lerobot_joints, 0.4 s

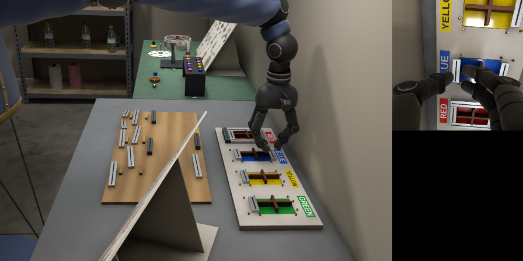R joints 108 6 -121 63 -71 28 -44, 965 2 56, 3 1 -100, -98 -19 -3, 13, tips 0 -18 176, 15 17 178, -15 17 178. Torso joints 534. Base. Camera 855 -1009 561, -9 90 -43, 99 12 4
{"j1.pos": 108.5, "j2.pos": 6.1, "j3.pos": -120.6, "j4.pos": 63.0, "j5.pos": -70.9, "j6.pos": 27.8, "j7.pos": -43.7, "grip.pos": 8, "thumb_x.pos": 0.0, "thumb_y.pos": -18.4, "thumb_z.pos": 176.5, "index_x.pos": 15.2, "index_y.pos": 16.9, "index_z.pos": 177.9, "middle_x.pos": -15.2, "middle_y.pos": 16.9, "middle_z.pos": 177.9, "t1.pos": 534.3, "forward.pos": 0.0, "left.pos": 0.0, "turn_left.pos": 0.0}

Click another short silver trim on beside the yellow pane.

{"j1.pos": 110.1, "j2.pos": 9.5, "j3.pos": -117.0, "j4.pos": 73.9, "j5.pos": -71.5, "j6.pos": 24.4, "j7.pos": -38.3, "grip.pos": 9, "thumb_x.pos": 0.0, "thumb_y.pos": -18.8, "thumb_z.pos": 176.5, "index_x.pos": 15.2, "index_y.pos": 17.3, "index_z.pos": 178.2, "middle_x.pos": -15.2, "middle_y.pos": 17.3, "middle_z.pos": 178.2, "t1.pos": 534.3, "forward.pos": -0.2, "left.pos": 0.0, "turn_left.pos": 0.0}
